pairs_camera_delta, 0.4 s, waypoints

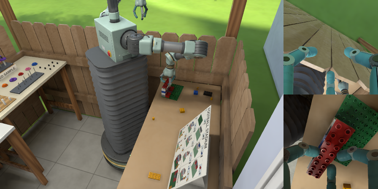R 206 -86 1531, -1 76 65, 90 29 -33, 32, tips 0 -30 133, 16 12 131, -18 12 132. L -5 -645 1621, 4 77 64, 74 -45 49, 60, tips 0 38 146, 33 -19 147, -33 -19 147. Base. Camera 1014, -5 -77 -64

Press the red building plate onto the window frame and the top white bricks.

R: position x=-3 y=+5 z=+2 rotation rx=+0.1 ry=-0.3 rz=+1.2 grip=-15 thumb thumb_x=+0 thumb_y=+6 thumb_z=-3 index index_x=-1 index_y=-4 index_z=-2 middle middle_x=-1 middle_y=-3 middle_z=+0 | L: position x=+0 y=+0 z=-1 rotation rx=+0.1 ry=+0.0 rz=+0.0 grip=+1 thumb thumb_x=+0 thumb_y=-1 thumb_z=+0 index index_x=+0 index_y=+0 index_z=-1 middle middle_x=+0 middle_y=+0 middle_z=+0 | base forward=+0 left=+0 turn_left=+0.0
